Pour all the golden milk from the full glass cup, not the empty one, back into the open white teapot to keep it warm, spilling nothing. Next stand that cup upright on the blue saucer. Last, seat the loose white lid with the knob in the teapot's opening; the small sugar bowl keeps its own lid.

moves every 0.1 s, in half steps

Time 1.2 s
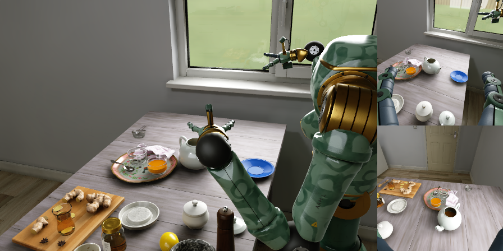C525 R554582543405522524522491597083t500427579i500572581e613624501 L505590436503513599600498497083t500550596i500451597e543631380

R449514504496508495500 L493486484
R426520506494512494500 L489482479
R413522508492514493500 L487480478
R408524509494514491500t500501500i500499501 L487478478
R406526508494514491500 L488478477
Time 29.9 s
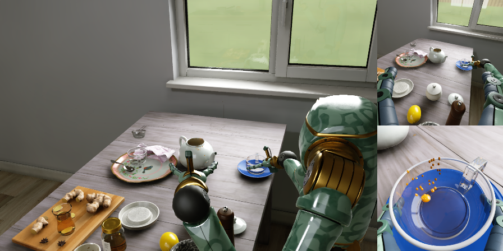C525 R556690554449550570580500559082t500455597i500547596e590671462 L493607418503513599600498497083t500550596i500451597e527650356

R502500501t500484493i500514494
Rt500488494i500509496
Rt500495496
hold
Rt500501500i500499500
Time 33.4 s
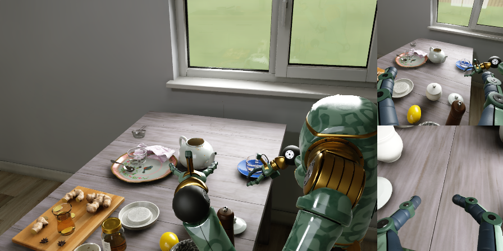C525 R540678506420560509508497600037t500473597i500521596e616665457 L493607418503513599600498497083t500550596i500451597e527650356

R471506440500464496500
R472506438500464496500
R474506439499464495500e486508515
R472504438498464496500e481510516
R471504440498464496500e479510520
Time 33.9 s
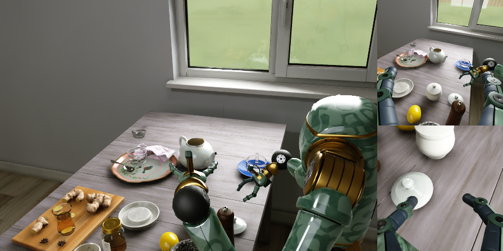C525 R532680490424563484477497597046t500471597i500528597e614666461 L493607418503513599600498497083t500550596i500451597e527650356

R474504442499464495500e476508520
R476504448499468495500
R482504461499476497500
R490502475498484499500
R496500488
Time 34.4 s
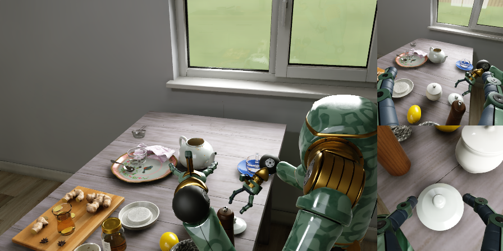C525 R525681476435566462449500586046t500471597i500528597e609668465 L493607418503513599600498497083t500550596i500451597e527650356

R499498497500498500500
hold
hold
R503506499
R501516498
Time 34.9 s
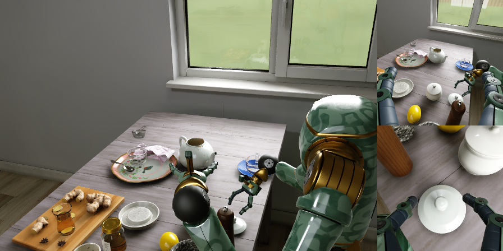C525 R525682475435566461449500586046t500471597i500528597e609668465 L493607418503513599600498497083t500550596i500451597e527650356

R498528499
R499536497
R499534497
R500526500
R500516500
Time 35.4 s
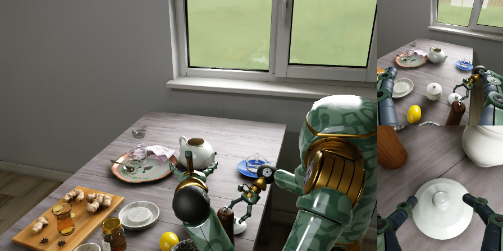C525 R524690475435566461449500586046t500471597i500528597e609668464 L493607418503513599600498497083t500550596i500451597e527650356

R500510500
hold
hold
hold
Rt500505500i500495500
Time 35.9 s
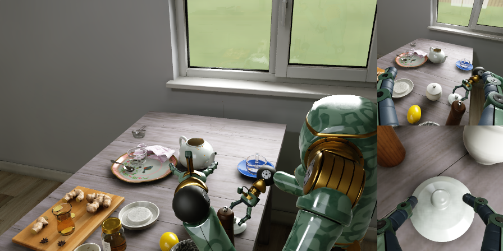C525 R524691474435566461449500586046t500471597i500528597e609668464 L493607418503513599600498497083t500550596i500451597e527650356

hold
Ri500495500
Rt500505500i500495500
Rt500505500i500495500
Rt500505500i500495500
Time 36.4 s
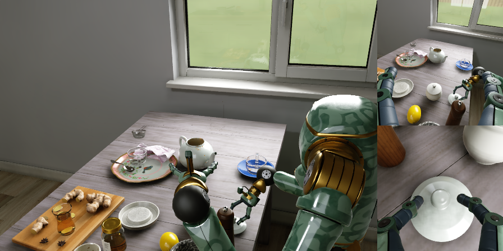C525 R524691474435566461449500586032t500478597i500522597e609668464 L493607418503513599600498497083t500550596i500451597e527650356

Rt500506500i500495500
Rt500506500i500495500
Rt500506500i500495500
Rt500506500i500495500
Rt500506500i500495500
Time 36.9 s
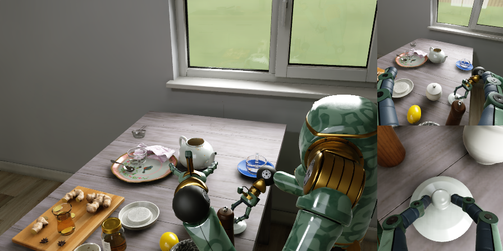C525 R524691474435566461449500586019t500486597i500516597e609668464 L493607418503513599600498497083t500550596i500451597e527650356

Rt500503499i500497499
Rt500506497i500490497
Rt500510495i500484493
Rt500511495i500482493
Rt500512495
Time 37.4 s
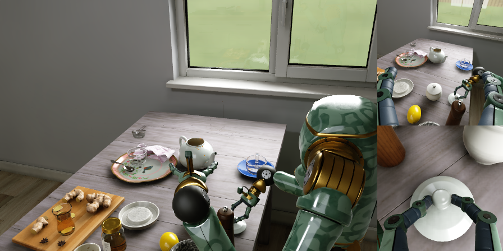C525 R524692474435566461449500586015t500488596i500514596e609668464 L493607418503513599600498497083t500550596i500451597e527650356

Ri500483493
hold
hold
R503490499
R502478501
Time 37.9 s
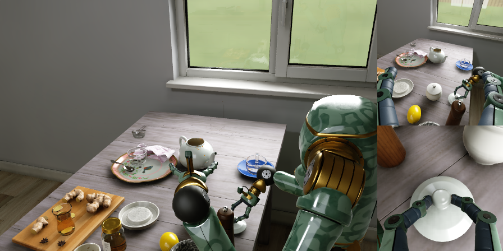C525 R524691474435566461449500586015t500488596i500514596e609668464 L493607418503513599600498497083t500550596i500451597e527650356

R501462505500502500500
R502448513500506500500
R500442528500514500500
R495444546500524500500
R493456561500530500500
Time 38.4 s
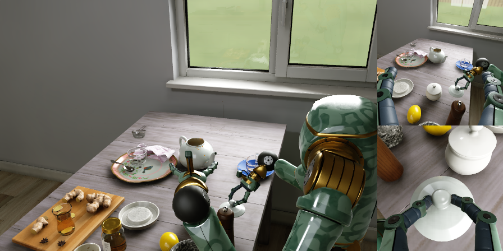C525 R523678481432566469458500591015t500488596i500514596e606669466 L493607418503513599600498497083t500550596i500451597e527650356

R493468569499534502500
R494472571499534502500e468508506
R493474573500534500500
R491474572500536500500
R492474570500536500500
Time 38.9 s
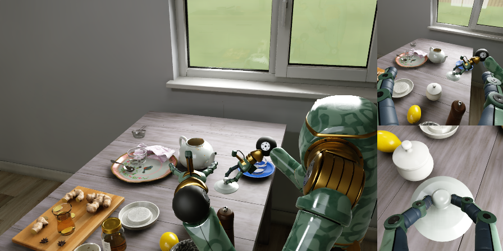C525 R521670501425566493490500600015t500488596i500514596e598671470 L493607418503513599600498497083t500550596i500451597e527650356

R492474570500536500500
R492474570500534500500
R492474570502534501500
R494474571502536501500
R492474570500536500500
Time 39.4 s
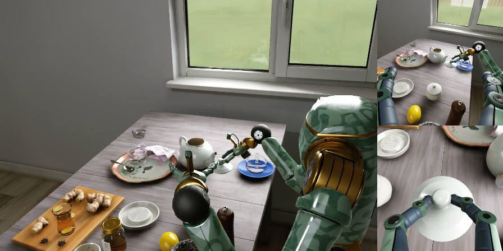C525 R518663521427565518524500597015t500488596i500514596e587671476 L493607418503513599600498497083t500550596i500451597e527650356

R491474572500536500500
R491474572500534500500
R492472570500534500500
R492472570500536500500
R492474570501536498500
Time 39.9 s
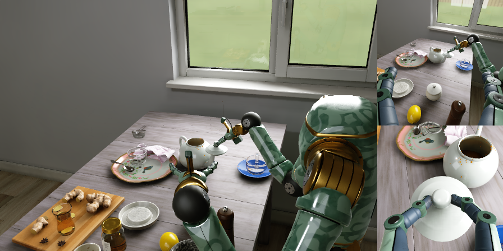C525 R515656541437566542556501583015t500488596i500514596e574667485 L493607419503513599600498497083t500550596i500451597e527650356

R492476568501532498500
R491476560500530500500
R495482546500524500500
R498488529502514501500
R500492512502506501500
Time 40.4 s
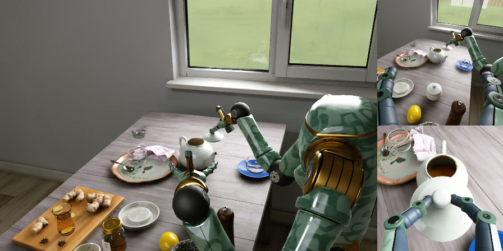C525 R513651556449566556574500567015t500488596i500514596e565662492 L493607419503513599600498497083t500550596i500451597e527650356

R501496503500502500500
hold
R503500499
R503500499
R497500505
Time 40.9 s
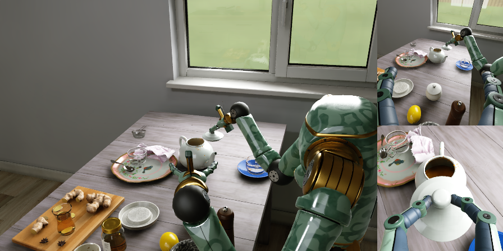C525 R513651556450566556575500566015t500488596i500514596e565662492 L493607419503513599600498497083t500550596i500451597e527650356

R489504514
R479508527
R469512535499500502500
R463516541
R463518545
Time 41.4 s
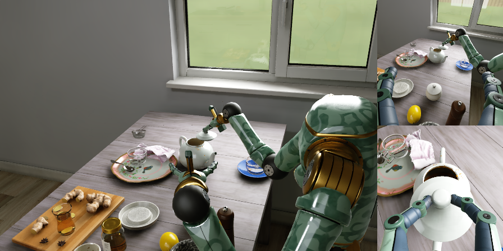C525 R506654564450566556575501566015t500488596i500514596e561658497 L493607419503513599600498497083t500550596i500451597e527650356

R462516547499500502500
R462516543
R473520533
R483522520
R494522510
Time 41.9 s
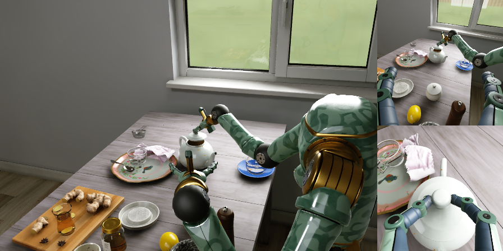C525 R497660575449566556575502566015t500488596i500514596e556651503 L493607419503513599600498497083t500550596i500451597e527650356

R501520503
R503518499
R501514498
R501510498
R503508499
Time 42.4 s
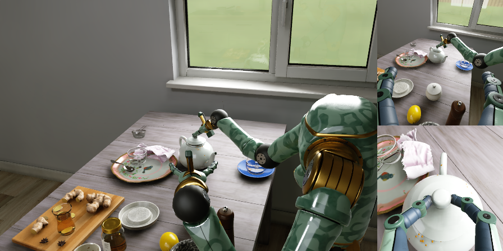C525 R497665575449566556575501566015t500488596i500514596e556652502 L493607419503513599600498497083t500550596i500451597e527650356

R503506499
R503504499
hold
hold
hold
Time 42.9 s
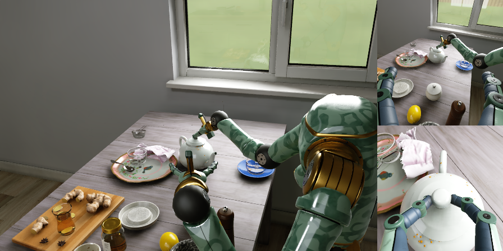C525 R497666575449566556575501566015t500488596i500514596e557652502 L493607418503513599600498497083t500550596i500451597e527650356

hold
hold
hold
hold
hold
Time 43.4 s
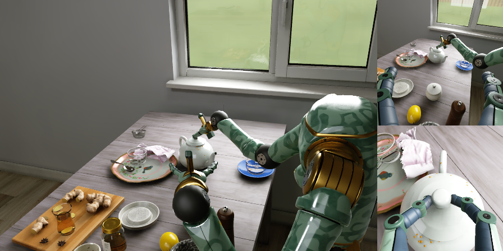C525 R497666575449566556575501566015t500488596i500514596e557652502 L493607419503513599600498497083t500550596i500451597e527650356

hold
hold
hold
hold
hold
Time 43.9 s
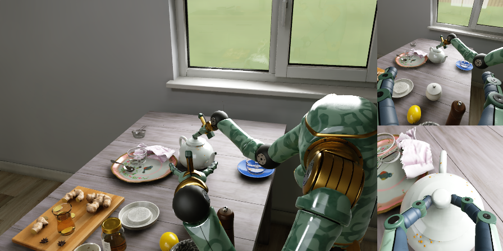C525 R497666575449566556575501566015t500488596i500514596e557652502 L493607419503513599600498497083t500550596i500451597e527650356

hold
hold
Rt500508497i500487495
Rt500503499i500495499
Rt500499500i500501500
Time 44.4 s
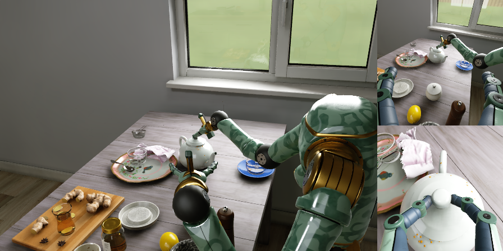C525 R497666575449566556575501566015t500488596i500514596e557652502 L493607419503513599600498497083t500550596i500451597e527650356

Rt500497500i500503500
Rt500495500i500505500
Rt500484500i500514500
Rt500487500i500511500
hold
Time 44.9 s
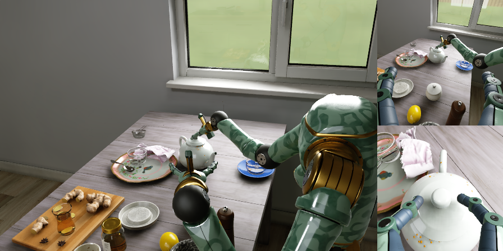C525 R497666575449566556575501567039t500475597i500525597e557652502 L493607419503513599600498497083t500550596i500451597e527650356

hold
Ri500501500
R501496498
R504490498
R506482494
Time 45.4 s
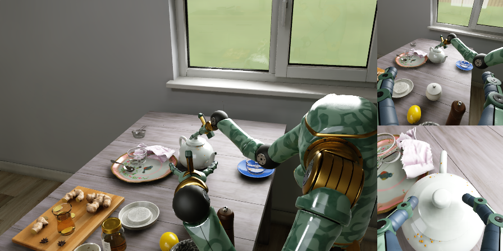C525 R497665575449566556575501566045t500472597i500528597e557652502 L493607419503513599600498497083t500550596i500451597e527650356

R510468492
R513452487e503500502
R520440479
R528436473
R530436469
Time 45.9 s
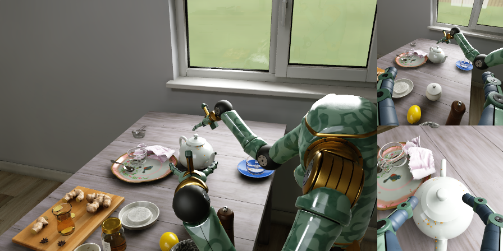C525 R501652570449566556575501566045t500472597i500528597e558653502 L493607419503513599600498497083t500550596i500451597e527650356

R527440472
R520456479
R514472485
R509486494
R504494498
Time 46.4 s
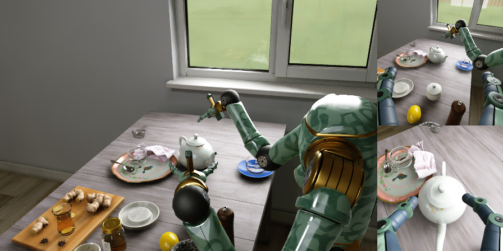C525 R506642565449566556575502566045t500472597i500528597e557653501 L493607419503513599600498497083t500550596i500451597e527650356

hold
hold
hold
hold
hold
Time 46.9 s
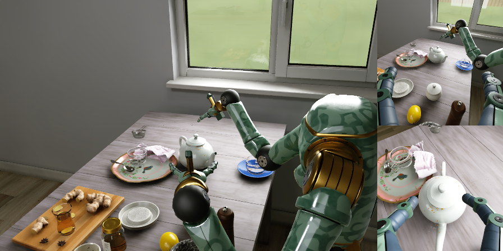C525 R506642565449566556575502566045t500472597i500528597e557653501 L493607419503513599600498497083t500550596i500451597e527650356

hold
hold
hold
hold
hold
